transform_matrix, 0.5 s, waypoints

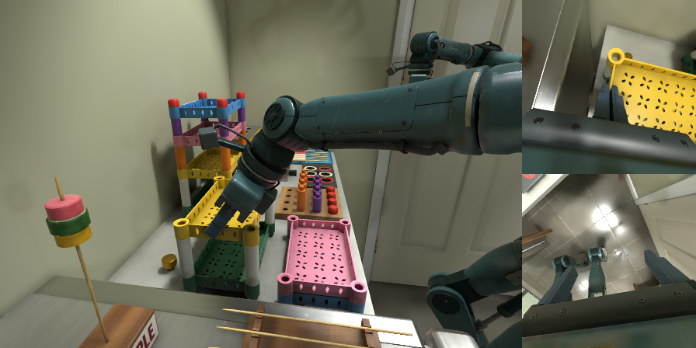R 347 -288 233, 0 0 -100, 0 -100 0, 110. L 599 454 139, 55 18 -82, 32 -95 0, 2. Base. Camera 348 751 379, 45 -82 -36, -88 -48 -2
right matrix: 1.000 0.000 0.000 0.347 0.000 -1.000 0.000 -0.288 0.000 0.000 -1.000 0.233; gripper: 0.110
left matrix: 0.774 0.315 0.549 0.599 0.259 -0.949 0.179 0.454 0.578 0.004 -0.816 0.139; gripper: 0.002
base: 0.000 0.000 0.000

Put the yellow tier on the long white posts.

left matrix: 0.774 0.315 0.549 0.600 0.259 -0.949 0.179 0.455 0.578 0.004 -0.816 0.139; gripper: 0.014
